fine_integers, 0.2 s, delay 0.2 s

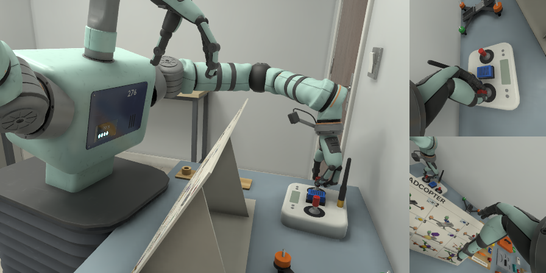R 357 -113 357, -8 0 -100, 100 0 -8, 81, tips 13 -10 103, 18 89 104, 3 90 105. L 566 212 72, -24 25 -94, -66 67 34, 7, tips 14 -28 104, 20 -46 105, 5 -50 105. Base. Camera 592 -529 402, -40 86 -32, 90 43 4
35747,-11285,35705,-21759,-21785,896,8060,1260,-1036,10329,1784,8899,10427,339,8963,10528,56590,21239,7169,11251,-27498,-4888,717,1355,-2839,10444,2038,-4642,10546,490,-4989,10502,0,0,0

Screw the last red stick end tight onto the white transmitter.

35763,-11262,35698,-21760,-21785,888,8060,1258,-1031,10331,1785,8896,10429,337,8961,10529,56448,21273,7091,-1920,-30993,-5530,0,1280,-4102,10032,1874,-3928,10350,535,-4420,10271,-6,3,-1
